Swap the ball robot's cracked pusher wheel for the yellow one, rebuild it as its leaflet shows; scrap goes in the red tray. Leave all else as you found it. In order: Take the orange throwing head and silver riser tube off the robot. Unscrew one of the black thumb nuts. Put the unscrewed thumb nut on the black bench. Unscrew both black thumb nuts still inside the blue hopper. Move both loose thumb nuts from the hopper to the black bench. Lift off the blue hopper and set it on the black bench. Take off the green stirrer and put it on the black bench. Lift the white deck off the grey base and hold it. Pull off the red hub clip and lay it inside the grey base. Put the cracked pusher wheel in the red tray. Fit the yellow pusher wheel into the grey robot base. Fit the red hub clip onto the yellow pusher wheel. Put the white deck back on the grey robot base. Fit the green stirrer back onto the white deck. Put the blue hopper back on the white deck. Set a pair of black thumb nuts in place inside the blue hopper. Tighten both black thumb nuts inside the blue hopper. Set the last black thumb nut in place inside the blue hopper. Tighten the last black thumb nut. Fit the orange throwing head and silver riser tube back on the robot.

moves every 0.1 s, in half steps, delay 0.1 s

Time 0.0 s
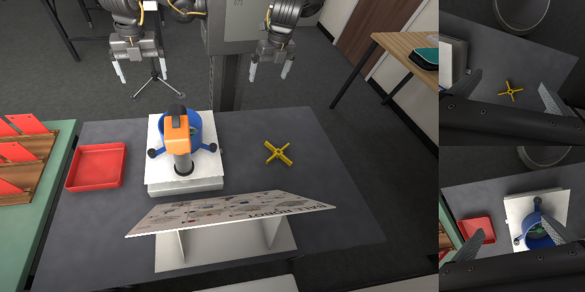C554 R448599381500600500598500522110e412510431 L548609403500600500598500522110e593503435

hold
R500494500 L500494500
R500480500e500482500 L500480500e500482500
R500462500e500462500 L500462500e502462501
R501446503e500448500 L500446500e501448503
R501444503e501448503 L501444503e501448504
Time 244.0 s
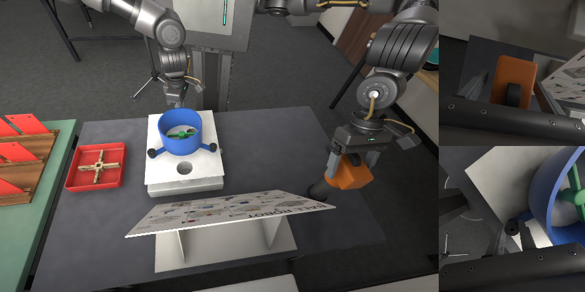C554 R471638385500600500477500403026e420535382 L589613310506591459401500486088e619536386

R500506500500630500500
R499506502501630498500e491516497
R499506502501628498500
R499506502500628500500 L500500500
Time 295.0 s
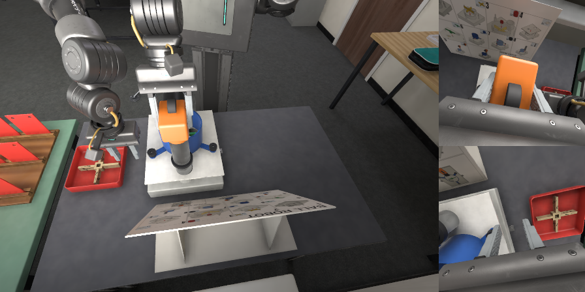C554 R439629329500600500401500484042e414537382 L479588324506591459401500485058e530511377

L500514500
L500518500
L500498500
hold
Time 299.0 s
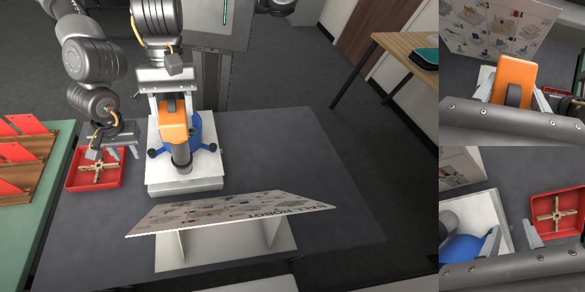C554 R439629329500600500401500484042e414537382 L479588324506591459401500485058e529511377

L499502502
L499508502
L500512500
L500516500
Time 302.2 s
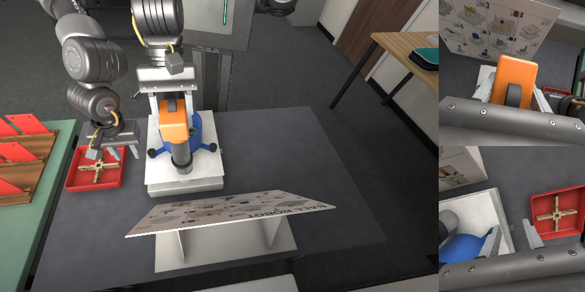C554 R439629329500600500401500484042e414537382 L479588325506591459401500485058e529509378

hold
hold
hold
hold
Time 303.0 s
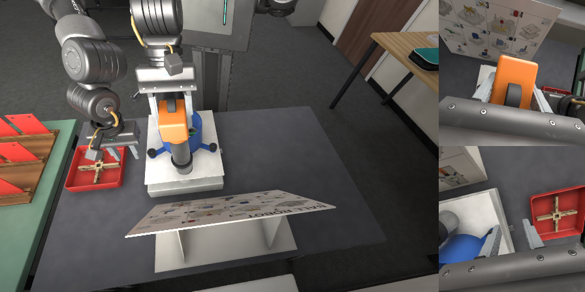C554 R439629329500600500401500484042e414537382 L479588325506591459401500485058e529509378

L499506502
L499512502
L500516500
L500498500
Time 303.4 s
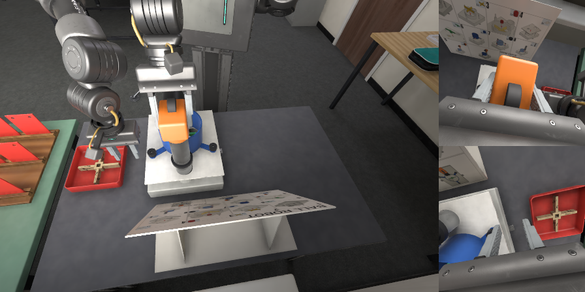C554 R439629329500600500401500484042e414537382 L479588325506591459401500485058e529509378

hold
L499498497
hold
hold
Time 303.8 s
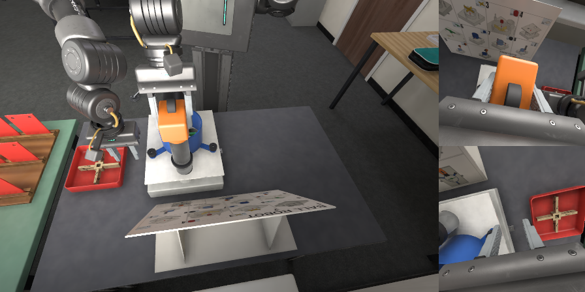C554 R439630328500600500401500484042e414537382 L479588325506591460401500485058e529509378

hold
hold
L500496500
L500492500
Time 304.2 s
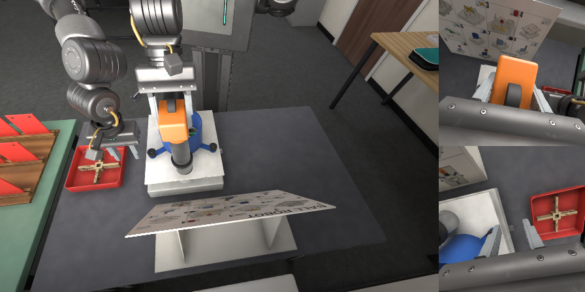C554 R439629329500600500401500484042e414537382 L479588325506591460401500485058e529509378

L499490502
L501488503
hold
hold
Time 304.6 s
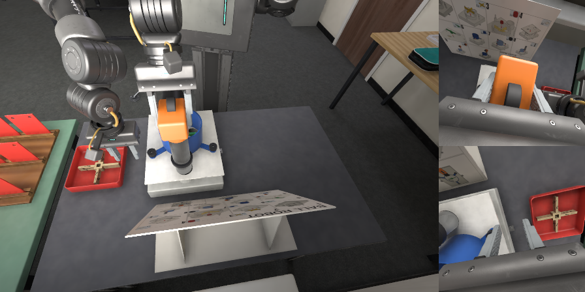C554 R439629329500600500401500484042e414537382 L479587325506591460401500485058e529509378

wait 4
L499496502
hold
L499498502
L499500502
L499502502
L499506502
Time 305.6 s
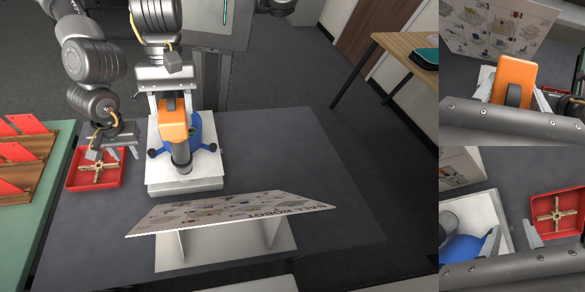C554 R439629329500600500401500484042e414537382 L479587325506591459401500485058e529509378

L501508503
L501510503
L501512503
L500516500
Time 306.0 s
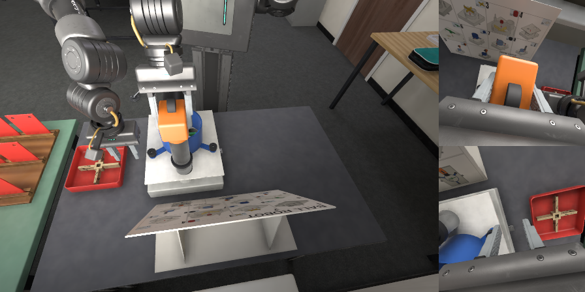C554 R439629329500600500401500484042e414537382 L479588325506591459401500485058e529509378

L498498499
hold
hold
hold
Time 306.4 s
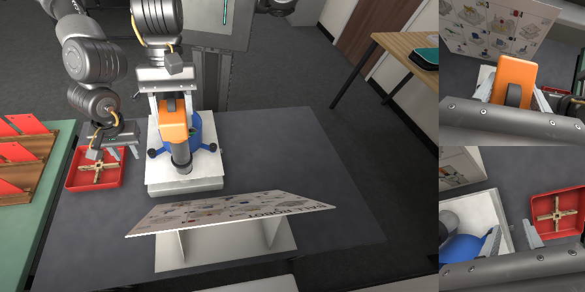C554 R439630329500600500401500484042e414537382 L479588325506591459401500485058e529509378

L501498503
hold
hold
L500500500
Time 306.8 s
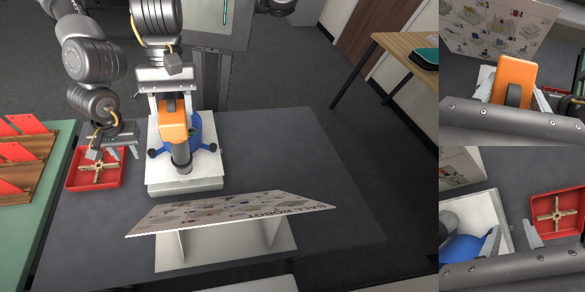C554 R439629329500600500401500484042e414537382 L479588325506591459401500485058e529509378

L499502502
L499508502
L500512500
L500516500
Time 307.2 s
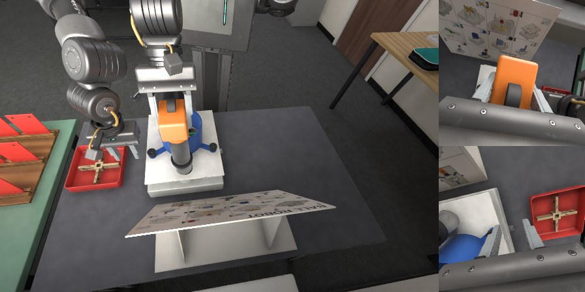C554 R439629329500600500401500484042e414537382 L479588325506591459401500485058e529509378

L500498500
hold
L499498497
hold
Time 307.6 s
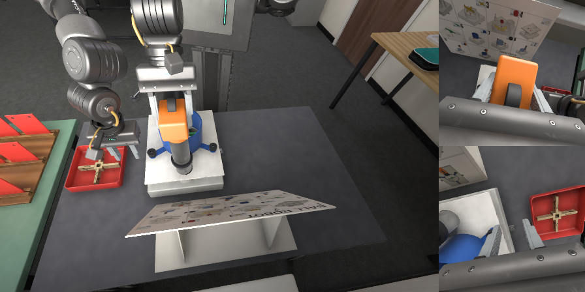C554 R439630329500600500401500484042e414537382 L479588325506591459401500485058e529509378

hold
hold
hold
L500496500
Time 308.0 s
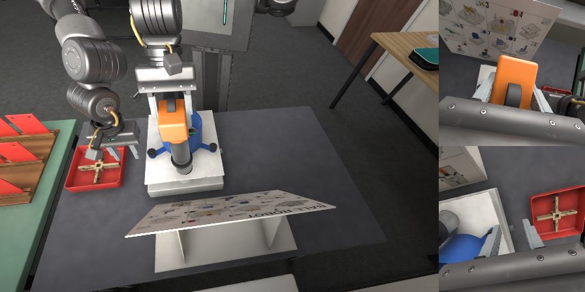C554 R439629329500600500401500484042e414537382 L479588325506591459401500485058e529509378

L500492500
L499490502
L501488503
hold
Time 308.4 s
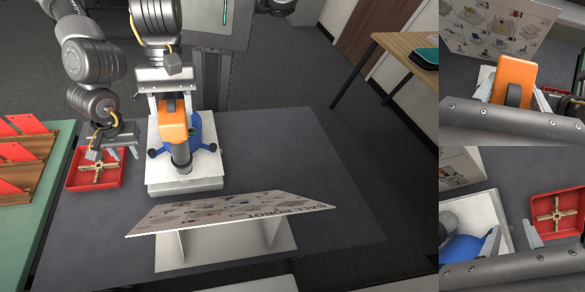C554 R439629328500600500401500484042e414537382 L479588324506591460401500485058e529509378

hold
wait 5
L499498502
L499500502
L499504502
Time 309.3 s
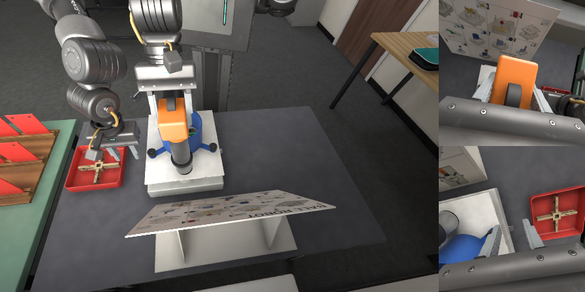C554 R439629329500600500401500484042e414537382 L479587325506591460401500485058e529509378

L499508502
L501510503
L501510503
L499514502
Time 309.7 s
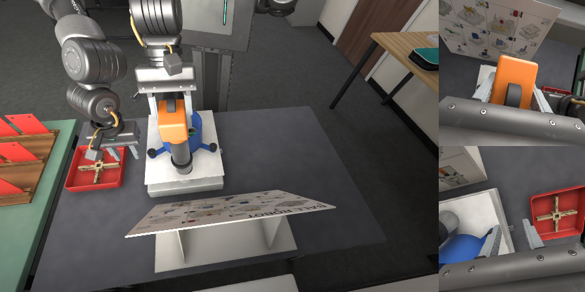C554 R439629329500600500401500484042e414537382 L479588325506591459401500485058e529509378

L500498500
hold
hold
hold
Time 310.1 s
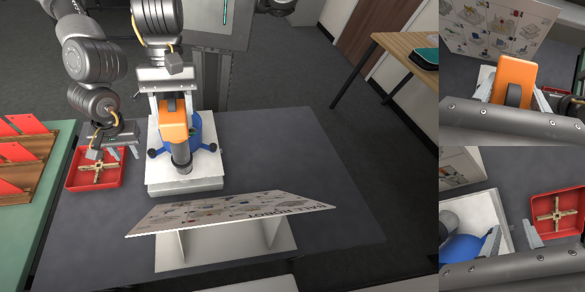C554 R439629329500600500401500484042e414537382 L479588325506591459401500485058e529509378

hold
hold
hold
hold
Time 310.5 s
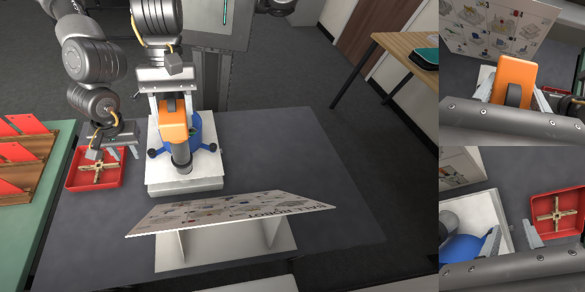C554 R439629329500600500401500484042e414537382 L479588325506591459401500485058e529509378

L500502500
L499506502
L499510502
L500514500
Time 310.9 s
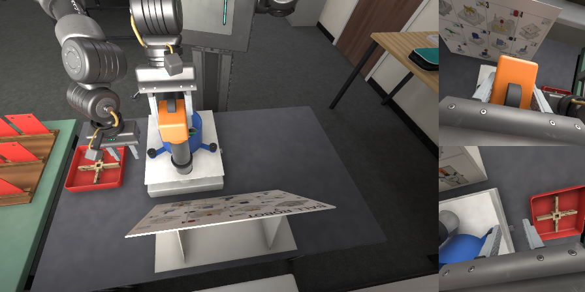C554 R439629329500600500401500484042e414537382 L479588325506591459401500485058e529510378

L500498500
hold
hold
L500498500
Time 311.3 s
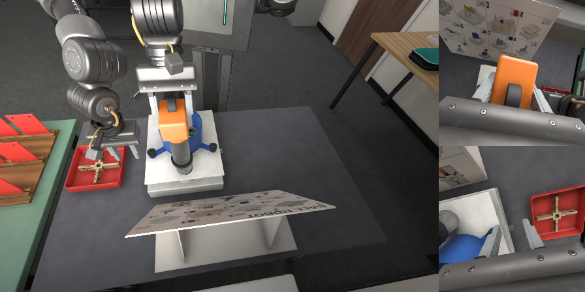C554 R439630329500600500401500484042e414537382 L479588325506591459401500485058e529510378

hold
hold
hold
L500496500
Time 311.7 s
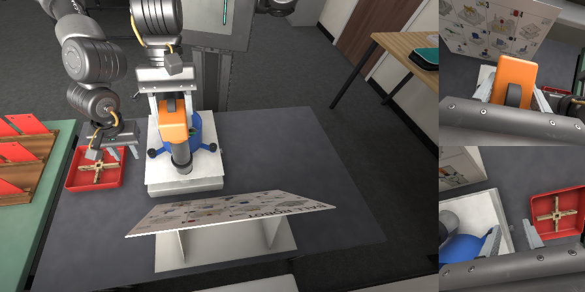C554 R439629329500600500401500484042e414537382 L479588325506591459401500485058e529510378

L499492502
L499490502
L499488502
hold
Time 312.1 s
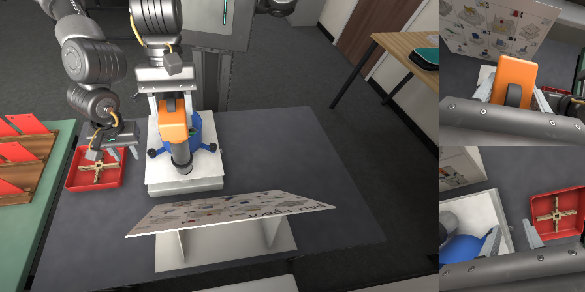C554 R439630328500600500401500484042e414537382 L479588325506591460401500485058e529509378

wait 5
L501496503
hold
L503496503
hold
